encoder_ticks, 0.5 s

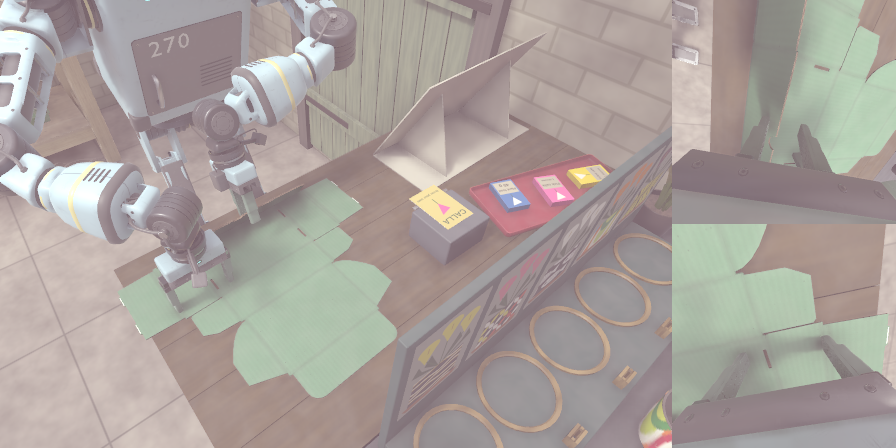R joints 82 38 -77 81 69 -82 40, 539 -249 15, 1 0 -100, 4 -100 0, 100. L joints 98 -3 -99 85 -118 81 4, 458 -94 68, 29 0 -96, 96 4 29, 40. Torso joints 459. Base. Camera 1097 -353 736, -54 42 -73, 61 79 0
2983,2479,1177,2974,2833,1111,2504,100,3160,2017,922,3011,700,2972,2095,40,459,0,0,2048

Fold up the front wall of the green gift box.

2975,2470,1171,2954,2829,1125,2490,100,3123,1995,932,2864,756,2926,1969,40,457,0,0,2048
